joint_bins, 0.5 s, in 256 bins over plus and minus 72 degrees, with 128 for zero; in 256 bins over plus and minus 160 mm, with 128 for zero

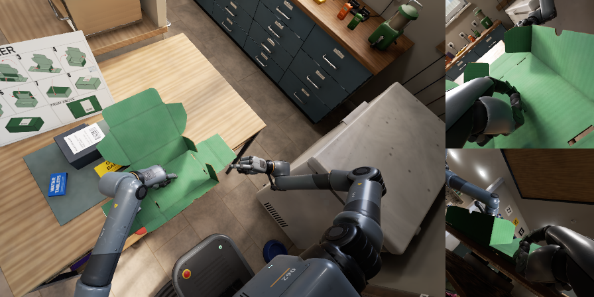R joints 13 76 -76 92 40 69 9, 429 -276 781, 53 70 -49, 29 39 87, 0, tips 35 78 94, 30 110 120, 6 40 65, -13 37 59. L joints 35 37 -42 98 78 -66 -42, 534 31 807, 0 -8 -100, -5 100 -8, 0, tips 35 -77 94, 29 -110 121, 6 -40 64, -13 -38 59. Torso joints 626. Base. Camera 310 90 1645, 23 -38 -89, -57 -80 20

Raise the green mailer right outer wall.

116 110 130 110 136 149 115 0 128 128 128 128 128 128 128 128 128 128 128 128 128 128 128 128 128 128 128 0 128 128 128 128 128 128 128 128 128 128 128 128 128 128 128 128
